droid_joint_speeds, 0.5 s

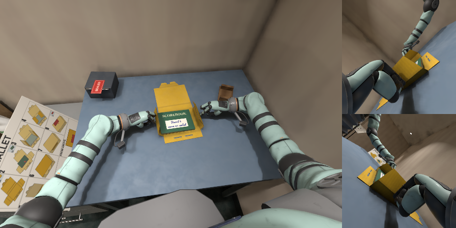R joints 15 34 2 69 137 -92 -66, 455 -286 811, 21 57 -79, 28 74 61, 0, tips 18 37 68, 14 41 105, 5 37 62. L joints 33 9 -31 67 110 -56 -67, 474 -74 811, 10 -61 -79, -13 78 -61, 0, tips 18 -37 68, 15 -38 104, 5 -37 62. Torso joints 275. Base. Head -17 50. Camera 113 -23 1391, 54 -19 -82, -29 -96 3

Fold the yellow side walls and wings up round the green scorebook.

[0.00, 0.08, -0.20, 0.38, -0.53, 0.31, 0.34, 1.00, 0.000, 0.000, 0.000, 0.001, -0.005, -0.001, 0.000, 0.000, 0.000, 0.26, 0.07, -0.39, 0.09, -0.53, 0.19, 0.72, 1.00, 0.000, 0.000, 0.000, -0.001, -0.008, 0.001, 0.000, 0.000, 0.000, -0.002, 0.000, 0.000, 0.000, 0.00, 0.00]
